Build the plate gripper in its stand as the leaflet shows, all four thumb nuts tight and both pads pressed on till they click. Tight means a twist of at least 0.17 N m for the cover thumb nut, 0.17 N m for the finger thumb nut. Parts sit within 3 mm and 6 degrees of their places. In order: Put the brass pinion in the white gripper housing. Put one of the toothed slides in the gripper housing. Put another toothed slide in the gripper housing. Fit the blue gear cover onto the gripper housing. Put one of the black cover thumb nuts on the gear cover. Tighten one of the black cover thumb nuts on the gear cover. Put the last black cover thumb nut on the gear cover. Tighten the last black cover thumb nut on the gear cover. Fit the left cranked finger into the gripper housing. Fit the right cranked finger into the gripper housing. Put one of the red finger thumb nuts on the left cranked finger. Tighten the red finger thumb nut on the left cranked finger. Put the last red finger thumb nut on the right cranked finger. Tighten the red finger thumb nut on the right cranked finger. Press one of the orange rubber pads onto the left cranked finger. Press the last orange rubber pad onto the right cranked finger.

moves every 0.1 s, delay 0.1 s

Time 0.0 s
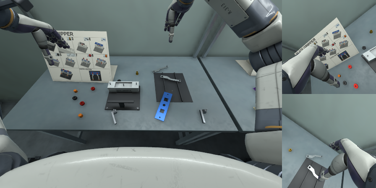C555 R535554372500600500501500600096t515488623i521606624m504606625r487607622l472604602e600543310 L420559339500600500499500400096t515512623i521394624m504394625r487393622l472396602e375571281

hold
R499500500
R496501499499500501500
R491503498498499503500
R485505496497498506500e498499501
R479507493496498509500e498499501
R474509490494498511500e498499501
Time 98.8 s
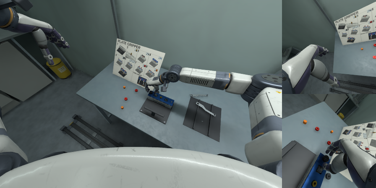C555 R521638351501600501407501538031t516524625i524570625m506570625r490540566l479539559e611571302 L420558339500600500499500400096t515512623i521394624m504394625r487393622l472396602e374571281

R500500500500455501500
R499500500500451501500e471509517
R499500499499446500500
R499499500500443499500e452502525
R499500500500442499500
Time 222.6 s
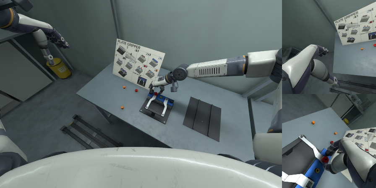C555 R528635346501600500404501527031t515524625i523570625m506570625r490540566l479539559e610545303 L420559339500600500499500400096t515512623i521394624m504394625r487393622l472396602e374571280

R500500500500459500500
R500500501500452500500
R499500500500445500500
R499500500500442500500
R499501500500442499500e453504526
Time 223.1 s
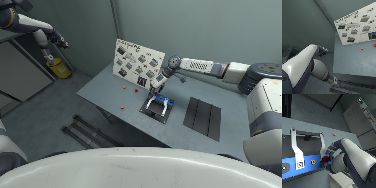C555 R529635346500600501414500450031t515524625i523570625m506570625r490540566l479539559e606564307 L420559339500600500499500400096t515512623i521394624m504394625r487393622l472396602e374571280

R499503500500442499500
R499505500500454499500
R499509500500475499500
R501509500
hold
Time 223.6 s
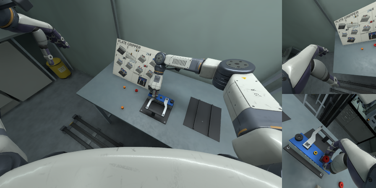C555 R529638346500600500468500405031t515524625i523570625m506570625r490540566l479539559e587568316 L420559339500600500499500400096t515512623i521394624m504394625r487393622l472396602e375571281

hold
hold
hold
hold
hold
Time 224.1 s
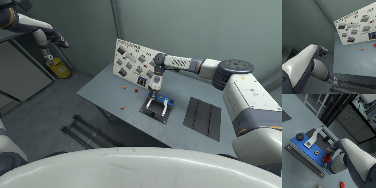C555 R529638346500600501468501405031t515524625i523570625m506570625r490540566l479539559e587568316 L420559339500600500499500400096t515512623i521394624m504394625r487393622l472396602e374571281

Rt500506500i500495500m500495500
hold
Rt500506500i500495500m500495500
Rt500501499i500495500m500495500
Ri500495500m500495500
Ri500495500m500495500
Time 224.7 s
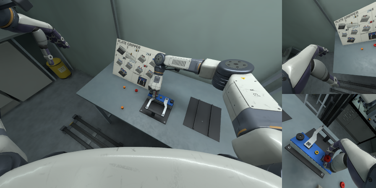C555 R529638346500600501468501405021t516527625i524563626m506563625r490540566l479539559e587567316 L420559339500600500499500400096t515512623i521394624m504394625r487393622l472396602e374571280

Rt500505499i500499499m500499499
Rt500512498i500498499m500498499r500501498l500501498
R500501501t501518496i499496498m500496498r500500497l501500497
Ri499494498m500494497l501501497
R500500499500512500500i499492498m500493497r500500497l501501497e508498498
